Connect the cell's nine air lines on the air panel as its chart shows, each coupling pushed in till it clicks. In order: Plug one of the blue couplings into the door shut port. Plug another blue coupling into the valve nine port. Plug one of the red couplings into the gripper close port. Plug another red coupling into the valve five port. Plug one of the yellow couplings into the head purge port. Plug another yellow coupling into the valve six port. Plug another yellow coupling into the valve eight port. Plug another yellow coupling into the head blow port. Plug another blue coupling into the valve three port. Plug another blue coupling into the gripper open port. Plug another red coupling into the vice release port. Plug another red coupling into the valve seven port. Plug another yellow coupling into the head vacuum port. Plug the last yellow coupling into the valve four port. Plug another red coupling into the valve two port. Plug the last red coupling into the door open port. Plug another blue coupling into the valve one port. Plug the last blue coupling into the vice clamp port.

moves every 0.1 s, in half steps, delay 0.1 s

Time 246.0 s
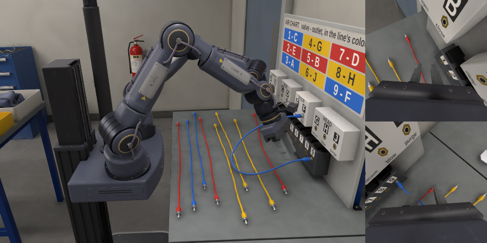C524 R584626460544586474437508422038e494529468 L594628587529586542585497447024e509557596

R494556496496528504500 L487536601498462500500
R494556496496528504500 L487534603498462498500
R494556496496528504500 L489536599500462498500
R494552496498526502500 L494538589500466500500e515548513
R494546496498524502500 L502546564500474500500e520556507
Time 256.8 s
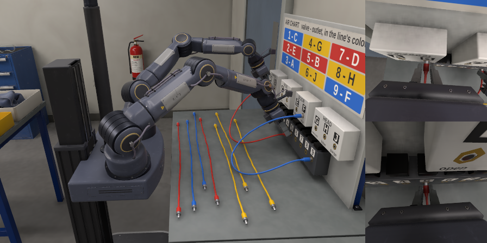C524 R606640529552585490503486401022e511561500 L605610597552586500501500400024e497557612

hold
R496496498 L498496498
R490484501 L492486497e498502502
R480466503 L484476497500498500500e492494503
R464442506 L474466500500496500500e482482503
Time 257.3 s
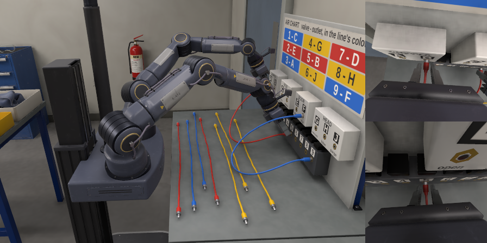C524 R605638530552585490503486401024e510560499 L603609597552586500501500400024e496556612

R450422507 L466464500500492500503e476474502
R443408510 L462470503500484500500
R439404510 L460478505500478500500
R439402510 L460488507500474500500
R440406506 L460496509500472502500
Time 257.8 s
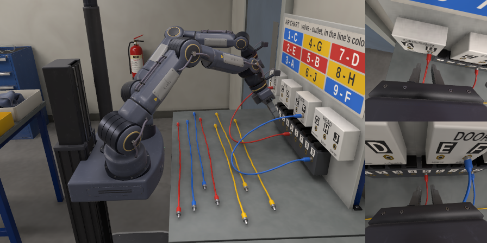C524 R591617532553584490503486401024e499544498 L595602598551586507514500401027e489549612

R445418494500506502500 L462500509500470502500
R452438473500514502500 L462502509500468500504
R464468442500522500500 L461504511500468500500
R472494416502530500500 L459504511500468500500
R479512395504536500500 L460504509500468502500
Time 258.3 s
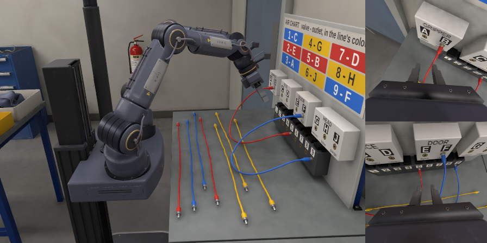C524 R579601525551585484492487401024e487532492 L585603601547586521542499409031e483541609

R483518389504540500500 L460504509500466502503e491488491
R484520385504540500500 L460504509500466502500e491490493
R482522385502540500500 L459504511500468500500e491488493
R480522385502540500500 L458504509500468500500
R481520391504538500500 L460504507500468500503
